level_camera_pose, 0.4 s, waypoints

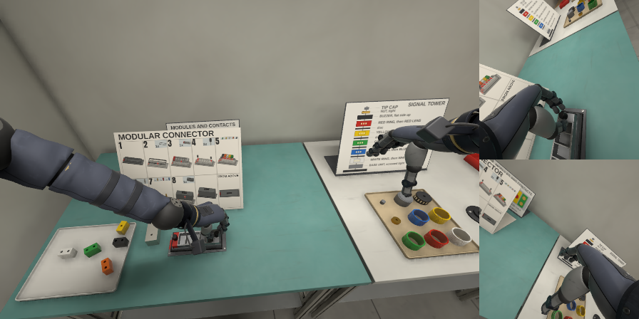R 326 318 310, 0 100 0, -10 0 99, 96, tips 15 -12 123, 21 106 124, 4 106 125, -13 107 122, -28 104 102. L -74 598 310, 1 100 0, -78 1 -63, 19, tips 15 -30 124, 24 -64 125, 6 -64 125, -10 -40 66, -22 -39 60. Base. Head -6 43. Camera 655, 0 68 73, 100 0 0
R581579328500600500490500599096t500500500i500500500m500500500r500500500l500500500 L482649327501600500422501437019t500500500i500500500m500500500r500500500l500500500 B500500500 E500500

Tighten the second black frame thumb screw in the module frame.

R581579327 L481650327500600500493500400019t500499500r500500499
